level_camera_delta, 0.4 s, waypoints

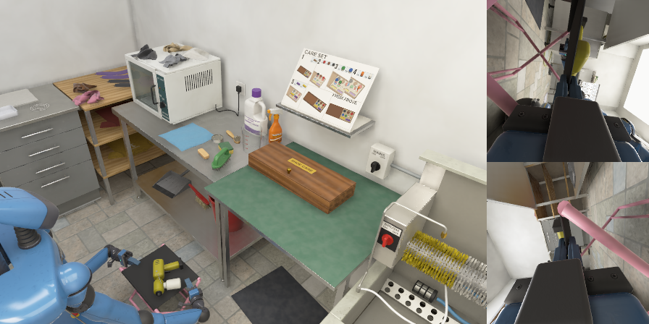R -312 1630 1242, -46 0 89, 0 100 0, 7. L -617 1627 1364, 90 0 -45, 0 -100 0, 7. Base. Camera 1949, 0 56 83, 100 0 0

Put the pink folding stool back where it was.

R500498500500500500493 L500498500500500500493 B500387499
